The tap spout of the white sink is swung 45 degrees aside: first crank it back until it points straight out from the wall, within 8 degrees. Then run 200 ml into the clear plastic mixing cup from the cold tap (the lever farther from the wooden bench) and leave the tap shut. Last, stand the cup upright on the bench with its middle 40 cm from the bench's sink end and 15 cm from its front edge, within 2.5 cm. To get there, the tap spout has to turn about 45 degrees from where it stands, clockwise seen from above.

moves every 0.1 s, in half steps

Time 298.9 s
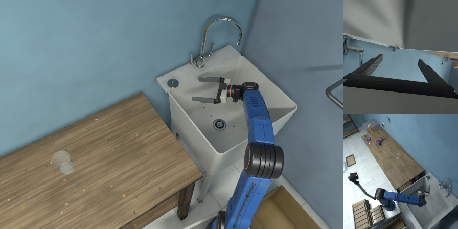C555 R535785493408526528471502404128

R499496498
R504492499503498498500
R510486503508494491496
R517480505516490485500
R525474508522488480493
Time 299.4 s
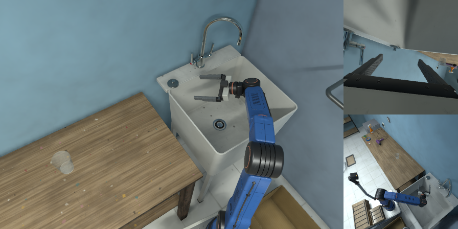C555 R538783494409531525477512403128

R529472510524486476500
R530470512524484476491
R528470513524484476500
R530470512524484476497
R530468512524484476500
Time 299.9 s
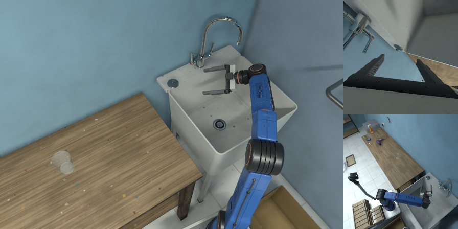C555 R546776498414546521497537407116

R531468513526486474497
R530468512527486476500
R530468512525484477500
R531470513524484476500
R532470515524486476495
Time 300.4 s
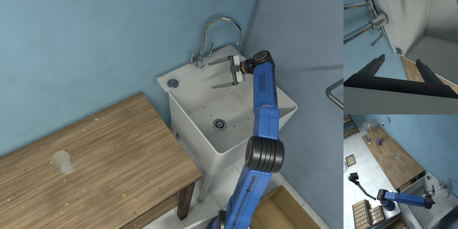C555 R554768502422559522520556420108

R531468513524486476500
R530468515526484474497
R530468515526484474500
R531468513524484476500
R531468513524484476500
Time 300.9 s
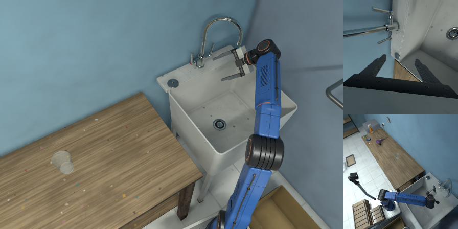C555 R563761507433570526545565439105

R532468515526486474495
R531468516527486476500
R531466516525484477497
R532468515524484476500
R532466515526486474497
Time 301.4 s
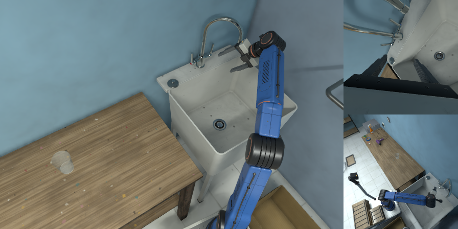C555 R572753512445576534567565463094

R531466516526486474500
R531466519524486476497
R531468519524486476500
R531468519524486476497
R529468520524486476500
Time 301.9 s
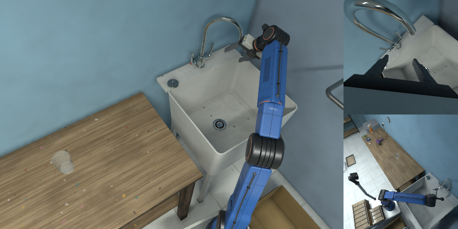C555 R580746518457578545583554487088

R527470522524486478497
R527468522524486478500
R527470522523486477496
R527474524523486477500
R524474527524486478496
